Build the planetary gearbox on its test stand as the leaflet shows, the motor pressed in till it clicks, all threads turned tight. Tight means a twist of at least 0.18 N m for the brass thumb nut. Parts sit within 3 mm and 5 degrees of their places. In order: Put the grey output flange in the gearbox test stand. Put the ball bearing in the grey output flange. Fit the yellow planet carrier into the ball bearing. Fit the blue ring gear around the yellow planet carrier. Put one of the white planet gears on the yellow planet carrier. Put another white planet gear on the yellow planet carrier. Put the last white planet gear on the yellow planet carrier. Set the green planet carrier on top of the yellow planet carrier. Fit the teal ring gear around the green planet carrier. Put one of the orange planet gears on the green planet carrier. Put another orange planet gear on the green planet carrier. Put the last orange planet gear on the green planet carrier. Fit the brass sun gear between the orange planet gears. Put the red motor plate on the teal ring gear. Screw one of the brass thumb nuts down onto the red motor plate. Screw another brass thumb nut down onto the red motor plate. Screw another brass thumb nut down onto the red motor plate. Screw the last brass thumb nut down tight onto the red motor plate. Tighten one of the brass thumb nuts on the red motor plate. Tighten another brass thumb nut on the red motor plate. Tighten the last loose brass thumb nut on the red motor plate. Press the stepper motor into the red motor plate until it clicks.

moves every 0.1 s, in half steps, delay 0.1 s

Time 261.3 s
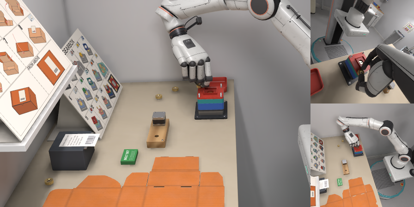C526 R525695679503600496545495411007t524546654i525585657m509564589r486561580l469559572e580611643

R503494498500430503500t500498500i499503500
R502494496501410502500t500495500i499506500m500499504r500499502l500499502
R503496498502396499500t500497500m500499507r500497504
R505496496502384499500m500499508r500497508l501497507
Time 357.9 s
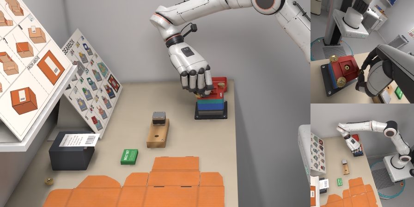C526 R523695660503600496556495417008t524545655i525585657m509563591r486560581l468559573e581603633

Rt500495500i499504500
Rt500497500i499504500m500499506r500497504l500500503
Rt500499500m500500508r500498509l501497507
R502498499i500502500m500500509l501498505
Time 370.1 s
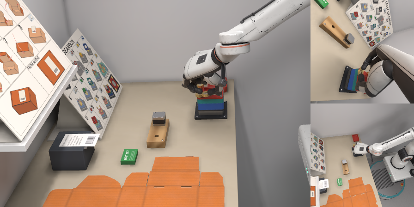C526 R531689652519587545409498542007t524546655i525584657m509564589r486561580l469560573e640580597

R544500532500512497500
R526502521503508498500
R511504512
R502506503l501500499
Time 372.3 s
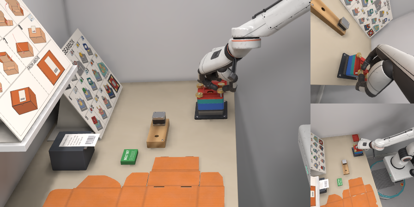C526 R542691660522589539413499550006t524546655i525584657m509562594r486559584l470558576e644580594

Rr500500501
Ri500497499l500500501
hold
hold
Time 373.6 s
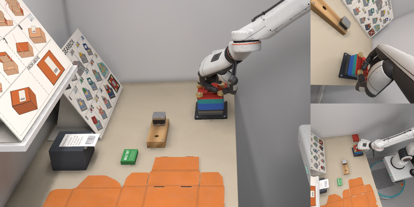C526 R542693660522589539413499550007t524545655i525584657m509562595r486559584l469558577e643580595

Rt500497500m500499507r500500504
Rm500500508r499501505l500500502
Rm500500506r500500503l501500502
Rr500500503l501500502
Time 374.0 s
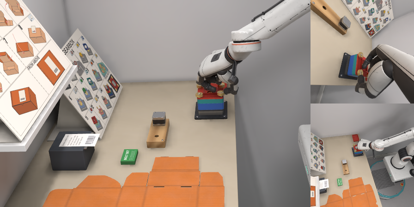C526 R542693660522589539413499550014t524541655i524591657m509562601r486559588l469557579e643580595

Rm500500502l500500502
Rr500499502l500500502
Rl500500502
Rm500500501r500499501l501500502
Rr500499502
Rl501499502
R500496500r500499501
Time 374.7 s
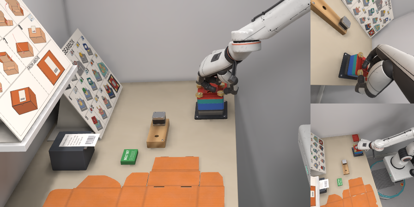C526 R542693660522589539413499550014t524541655i524592657m509562605r486558593l470557583e643580595

R500492500498500501500
R500492500497508502500
R501494502494520505500
R500498503490538510500
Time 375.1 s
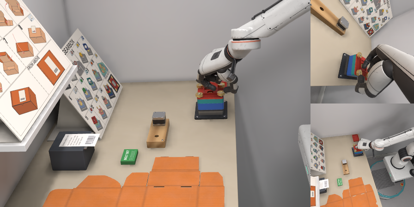C526 R542692660522590537416499554014t524541655i524592657m509562605r486557594l470556584e644580595

R501498504486556515500
R502498506484574522500
R505498506483588528500
R508502504489592531500
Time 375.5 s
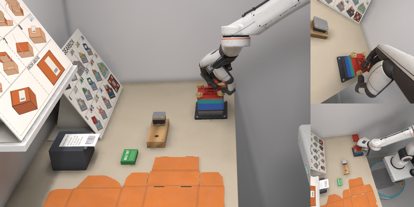C526 R543692660521597516450497586014t524541655i524592657m509562605r486557594l470556584e638579597

R508504501495588529500
R507504500501574524500
R504506499503556518500
R503506500503534510500
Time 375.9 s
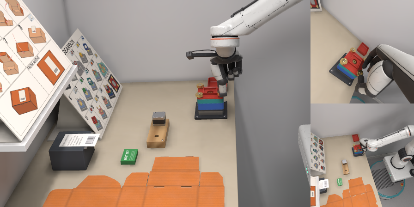C526 R543693659504600504509496600014t524541655i524592657m509562605r486557594l470556584e630579599

R503504500501512504500
R503504500498478501500
R501504502500446500500t500503500i500497500
R501504502500432500500t501505500i501495500
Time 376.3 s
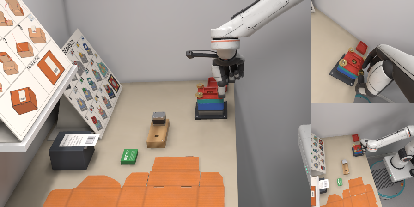C526 R543694659501600504507496600014t524541655i524592657m509562605r486557594l470556584e630579599

R501502502500434500500i501495500
R501500502501458502500t500499500i500494500
R503498500501492502500t500499499i500499499
R502500499501534502500t500502498i500498498m500500497r500500497l500500498
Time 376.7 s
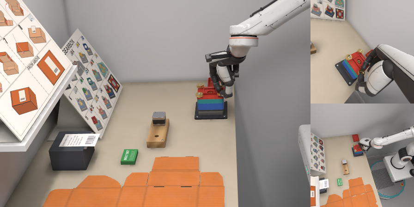C526 R543695660500600504470496595008t525544655i525586657m509562605r486557594l470556584e641580595

R499500498501570502500m500500496r500500496l500500497
R499500498500590500500t500504499i500497499m500500495r500500496l501500496
R499502498499602498500m500500496r500501496l501501497
R498502497499608498500t501504499m500500497l500501497
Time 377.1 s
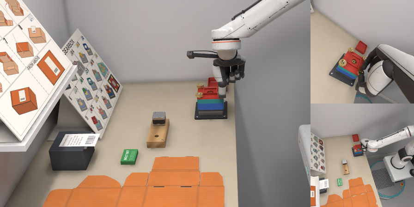C526 R544694659500600504523496597007t524545654i525585656m509562601r486557590l470556581e630579599

R496502498499610498500t502506498i501497499m500500497r499501497
R497504500498612497500t502506498i501496498m500501497r499501497l500501498
R497504500496614498500t502507498i501495498m500501497r500501497l500501498
R497504500497614500500i501494498m500501497r500501497l501501497
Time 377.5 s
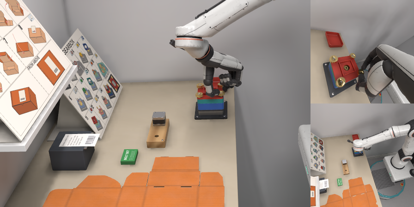C526 R543694658503600503588496547007t524545654i526585656m509562596r486558586l469557578e605584607

R497504502497614500500t502508498m500500497r500501497
R497504502497614500500t502508497i501493497m500500497l501501498
R498504504497614500500t502509497i501492497m500500497r500501497l500501498
R500504503497614502500
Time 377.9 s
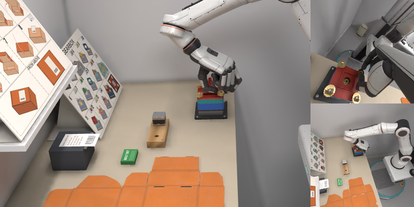C526 R542694657504600499593496464007t524546654i525585656m509563593r486559583l470559575e591591619

R500504503497616502500m500501497r499501498l500500498
R501504504497596502500t501506498i501495498m500500499r500501499l500500499
R502502503497552502500t500501500i500499500m500500501r500500501l500500501
R503500500500496503500t500499500i500501500
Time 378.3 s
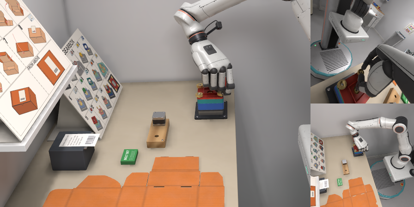C526 R541694658503600496543495410007t524546654i525585656m509563590r486560581l469559573e594593628

R504498499500438503500t501498500i500502500
R503496498500400503500t500497500i500503500
R503496498500388500500t500496500i499505500m500499503r500499502l501499502
R503498498502384499500t500498500m500499507r500498507l501498504
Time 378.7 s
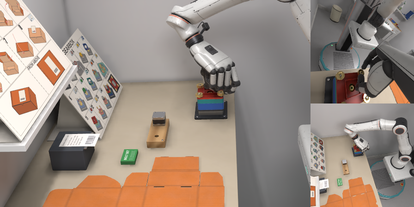C526 R542694658502600496581496442011t524543654i525588656m509563592r486560582l469559574e592593625

R504498499502384499500m500499510l500499503
R504498499503384498500m499500508r500500505l501497505
R503496500503386498500m499500506r500500503l501498504
R503496500502384499500r500500503l501499505
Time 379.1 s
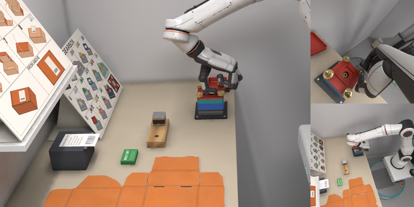C526 R543694658504600500597496524013t524542654i524591656m509562602r486558589l469556580e596588613

R504496502503384500500m500500502r500500503
R504498502503388500500r500500503l500500502
R502500503503390500500m500500501r500499502l500500502
R501502502501394502500t500503500i500497500
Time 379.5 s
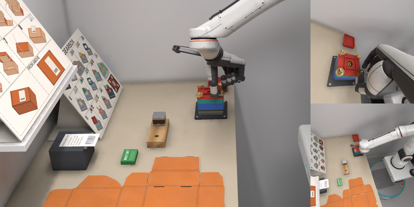C526 R543694659503600503546496589013t524542654i524592656m509562604r486558593l470555584e615581603

R503502500501402502500t500505500i500495500
R501500502501410502500
R500500500502432503500t500498500i501495500
R503498500502468503500t500499500i500499500
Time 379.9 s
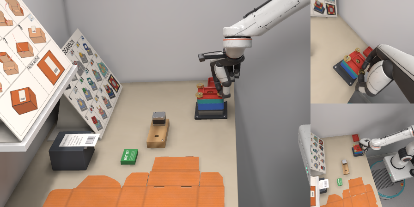C526 R543695659501600504477496597009t524545655i525588657m509561605r486557594l469555585e638579597

R503498500500512503500t500502499i500497498m500501499r500500498l501500498
R500500500500554503500i500497498m500500497r500500496l501501496
R499500498500580500500t501505498i501495498m500500496r500500496
R498500497502596499500t501503499i501497499m500500496r500500496l500500496
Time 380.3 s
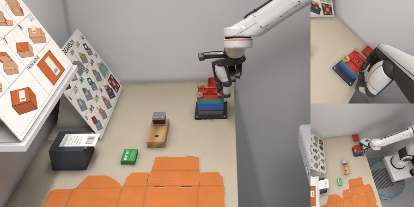C526 R543695659499600504495496600007t524545654i525585655m509562602r486557591l470556582e638579596

R498502497500606497500t501503499m500500496r499501497l500500497
R496502498499610498500t501504499i500497499m500501496r499501497l500501497
R496504498499612498500t501505499i500496499m500501497r500501497
R497504500496612498500t501506498i500495498m500501497r500501497l500501498
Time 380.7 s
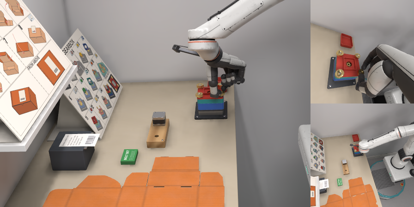C526 R543695658502600504568496573006t524546654i525585656m509562597r486558587l469557578e614581603

R497504500496614498500t501507498i501494498m500500497r500501497l501501498
R496504501497616500500i501493497m500500497l501501498
R497504502497614500500t501508497m500500497r500501497l501501498
R497504502497614500500i501491496l500500498
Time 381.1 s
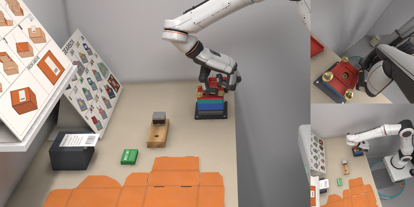C526 R542695658504600501600496496006t524546654i525585656m509563594r486559584l470558576e594589614

R500504503498614501500t502509497i502491496m500501497r500501497l500500498
R500504503497614502500
R500504503497612502500t501508497i501492497l500501499
R501502504497576502500t500503499i500497499m500500501
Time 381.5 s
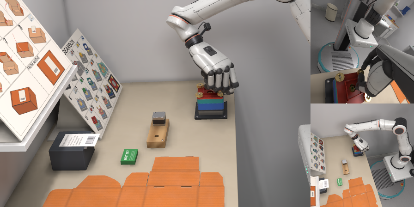C526 R541695658504600497562495421007t524546654i526585656m509564590r486559581l469559574e592593626

R504500502498530504500t499500500i499500500m500499502r500500501l500500501
R503500500t500498500i500501500
Ri500502500
Rt501497500i500503500
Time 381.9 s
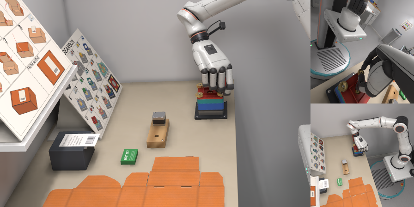C526 R541695658502600495542495409007t524545654i525586656m509563592r486559582l469559574e595592628

Rt500496500i499505500m500500501r500499501l501499501
Rt500498500m500499507r500497504l501497504
Rt500499500m500500509r500496505l500499504
R502498499500482500500i500501500m500500509r500499508l500499503
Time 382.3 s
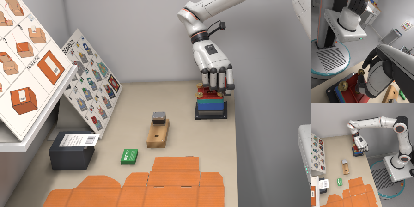C526 R541695658501600495542495409013t524542654i525591656m509562596r486557585l469557577e596592628

R503496498500438500500m500500506l501500502
R503494498502400499500m500500503r500501505l501500502
R502496496502388499500m500500502l500500502
R503498498502386499500r499500502l500500502
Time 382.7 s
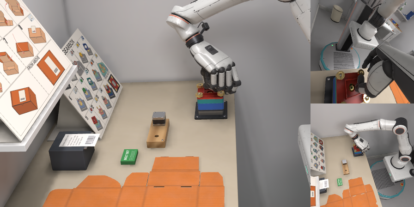C526 R542694658502600497582496442013t524542654i525592656m509562604r486557592l470557580e592593625

R504500499503384498500l500500502
R504498499503386498500m500500501l500500502
R504498499503386498500l500500502
R506496501503384498500
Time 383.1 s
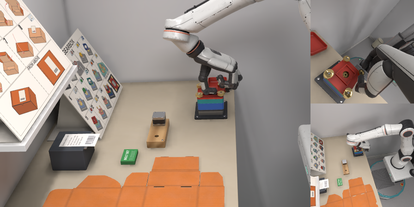C526 R543694658503600500597497524013t524542654i525592656m509562605r485557593l469556582e596588613

R504496502502386499500l501499501
R503498500503388500500l501499501
R501500502503392500500
R503502500501396502500t500503500i500497500
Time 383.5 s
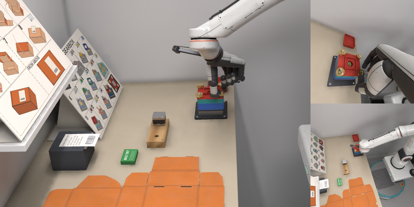C526 R543694659503600503545496589013t524542654i525592656m509562605r485557593l470556584e615581603

R503502500501402502500t500505500i500495500
R503502500502410503500
R501500502502432503500t500498500i500495500
R504500502500466503500t500499500i500499499
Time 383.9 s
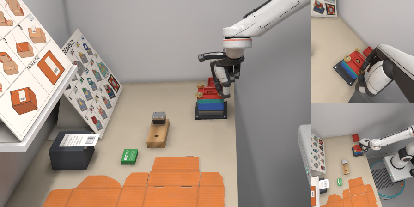C526 R543695659500600504477496597008t525545654i525588657m509562605r485557593l470556584e637579597

R503500500500512503500t500502499i501497498m500500498r500501498l501500499
R502500499501556502500m500500496r500501497l501501497
R499500498501582502500t500504499i500497499m500500495r500500496l501501496
R499500498500596500500m500500496r500501496
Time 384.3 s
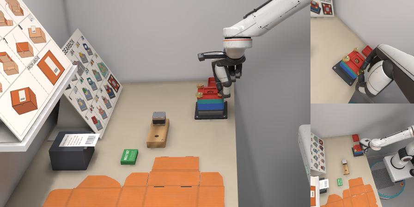C526 R543695659500600504495496600007t524545654i526585655m509562602r486557591l470556582e638579597

R499502498500604497500i500498500m500500497r500501497l500500498
R496502498499610496500t501504499i500497499m500500497r500501497l500500498
R496504498498612497500t502506499i501496499m500501497r500501497l500501497
R497504500497616500500t502506498i501495498m500501497r500501497
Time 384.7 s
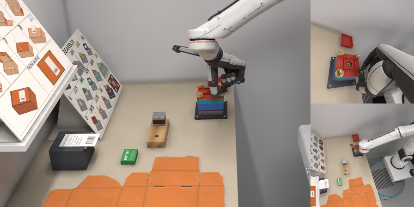C526 R543695658502600504568496573006t523546654i525585656m509562598r486558587l470557579e614581603

R497504500497616500500t502507498i501494498m500501497r500501497l500501498
R496504501497616500500i501493497m500500497r500501497l500501498
R497504502497614500500t501508497i501492497m500500497r500501497l501501498
R497504502497614500500t501508497m500500497r500501497l501501498
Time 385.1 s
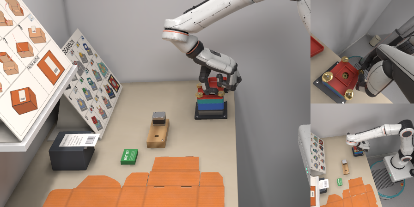C526 R543695657504600501600496495006t524546655i525585656m509563594r486559583l469558576e595589614

R498504504497614500500
R498504504497614502500t501509496i501491496m500501497r499502498l500500498
R501504504497610502500t501507497i501492497r499501498l500500499
R502502503498576501500t500503499i500497499m499500500r500500499
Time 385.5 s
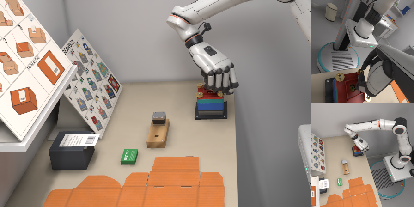C526 R541695658503600497562496421007t524546654i525585656m509564590r486560581l469559573e592593626

R504500502500528503500t500499500i500501500m500499502r501499501l500500501
R504498499500466503500
R504496499500414503500t501498500i500502500
R500496497500390500500t500497500i500503500
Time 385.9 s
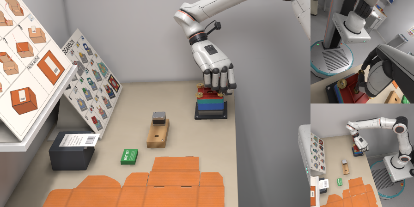C526 R542694658502600496559496419008t524545654i525586656m509563592r487560582l469559574e594593628

R503498498502386499500t500496500i499505500m500499505r499499503l501500502
R503498498502384499500m500499508l501497507
R504498499502386499500t500499500m500500509r500498508
R504498499503386498500m499500508l500500504
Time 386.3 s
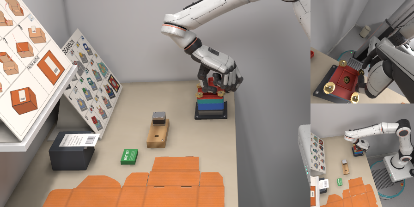C526 R542694658503600498600497493013t524542654i525591656m509562598r486559585l469557578e592590618

R504496502503386498500r500499506l500500502
R503496500503386498500l500500502
R503498500503386500500m500500502r500500503
R503498500501388502500r500500502l501500502
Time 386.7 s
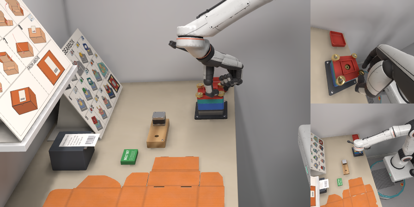C526 R543694659504600502571496571013t524542654i524592656m509561604r486557592l469556582e606583606

R504500502501392502500l501499502
R501502502501398502500t500505500i500495500
R501502502502408503500
R501500502502418503500i500495500
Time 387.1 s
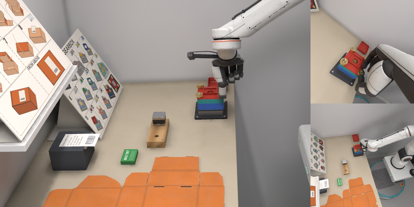C526 R543695659501600503499497600010t524544654i525590657m509561605r486557594l470556584e630579599

R503500500502450503500t500498500i500498500
R503500500501490502500t500500499i500498499m500501499r500500499l500500499
R503500500501534502500t500501499i500497498m500501497r500501497l500500497
R500500500501570502500t501504499i501496498m500500496r500500496l501501496
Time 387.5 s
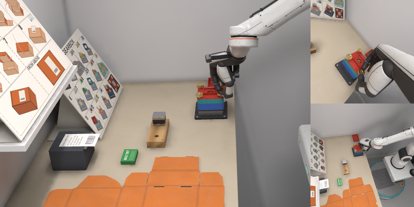C526 R543695659500600504474496596009t524544654i525587657m509562604r486557593l470556584e641580595

R498500497500590500500m500500495r500500496l501501496
R498500497499602498500m500500496r500501496
R498502497499608498500t500503499i500497499
R496502498499612498500t500504499m500500498r499501497l500501498
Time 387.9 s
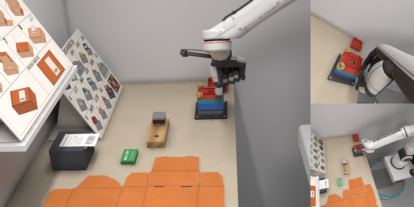C526 R544695659501600504542496591007t524545654i526585656m509562599r486558588l470557579e624580601

R497504500499614498500t501505499i501496499m500501497
R497504500498616497500t502506498i501495498m500501497r499501497l500501498
R497504500496614498500t502507498i501494498m500501497l500500498
R496504501497614500500i501493497m500500497r500501497l501500498
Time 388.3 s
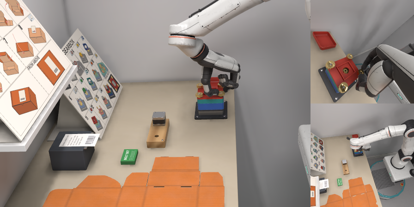C526 R543695658504600502596496528007t524546654i526585656m509563595r485559585l469558577e600586610

R497504502498614501500t501508497m500500497r500501497l501501498
R498504504497614502500t501508497i501492497l501501498
R500504503497614502500t501509497i501491497m500501498r500501498l500501498
R500504503497614502500m500501498r500501498
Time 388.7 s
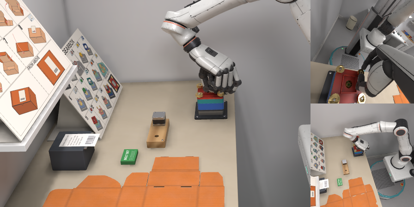C526 R542695658504600498583496445007t524546654i525585656m509563592r486560582l469559574e591592622

R500504503497596502500t501505498i501495498m500500499
R502502503497552502500t500501500i500499500m500499501r500500501l500500501
R503500500500498503500t500499500i500501500
R504498499500438503500t500498500i500502500
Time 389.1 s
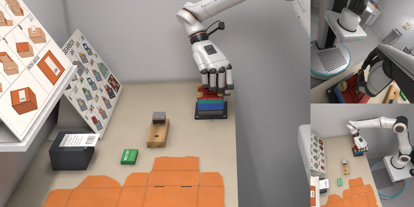C526 R541695658503600496543495410007t524546654i525585657m509563591r486560581l469559574e595592628

R503496498500400503500t500497500i500503500
R502496496500386500500t500496500i499505500m500500503r500499502l501499502
R503498498502384499500m500499507r500499503l500499502
R504498499503384498500t500499500m500500509l501497505
